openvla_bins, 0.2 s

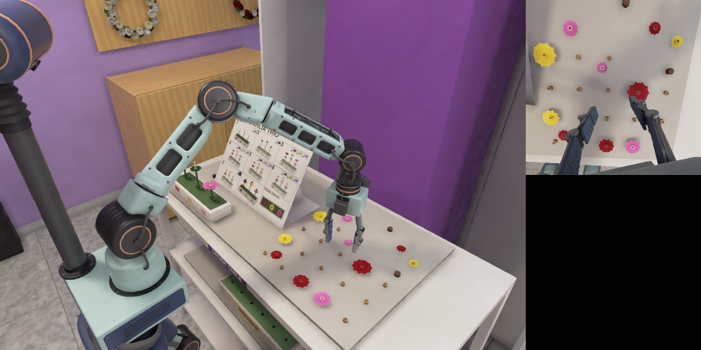R 231 189 1037, 4 84 53, 84 26 -48, 70. Base. Camera 819, -4 -85 -53

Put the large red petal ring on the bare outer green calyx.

155 146 119 128 128 128 130 128 128 128
